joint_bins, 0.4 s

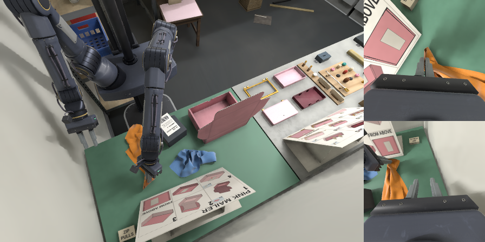R joints -47 20 -70 137 -25 -18 17, 434 -312 1006, 70 -12 -71, -18 -98 0, 30. L joints -31 77 -12 55 5 28 -44, 648 -151 878, 36 -35 -87, -88 -43 -19, 2. Torso joints 563. Base. Camera 855 -50 1754, -42 17 -89, 42 91 -3

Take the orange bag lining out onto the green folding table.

128 128 128 128 128 128 128 70 130 132 128 120 128 132 127 58 128 128 128 128
